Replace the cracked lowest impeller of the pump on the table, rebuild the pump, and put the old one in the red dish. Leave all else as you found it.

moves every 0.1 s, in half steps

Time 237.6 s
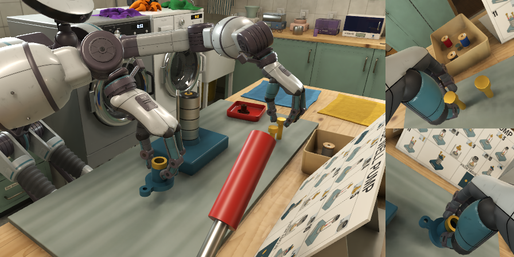C526 R483592395500600500582500443026t522536653i534581654m509583654e356565368 L570596470500600500413500549021t522464653i534422655m509423655e511558592

Lt500496499i500503499m500502499
Lt501485496i499508498m500505497
L498492501t502479494i499510497m500506496e499488498
L498474501t502481495m500507497
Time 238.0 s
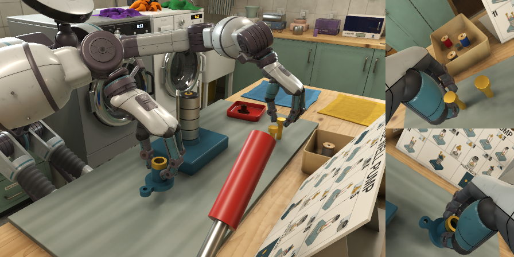C526 R483592395500600500582500443026t521536653i533581654m509583655e356565368 L570596470500600500413500549018t522462653i534423655m509424654e511557592

L500460500t502481495i498511497m499508497
L498460501t502479493i498512496m499510496
L498472501t502481494i498511497m499508497
Lt502479493i498512496m500509496
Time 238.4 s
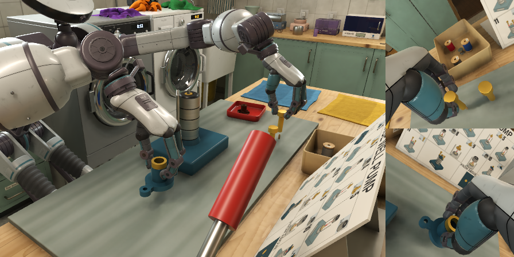C526 R483592395500600500582500443026t521536653i533581654m509583655e356565368 L570589470500600500413500549017t522461653i534423655m508425654e511554591

Lt502477492i497513495m500510495
Lt502476491i497514495m500511495
Lt502476492
R499492503 L500492500
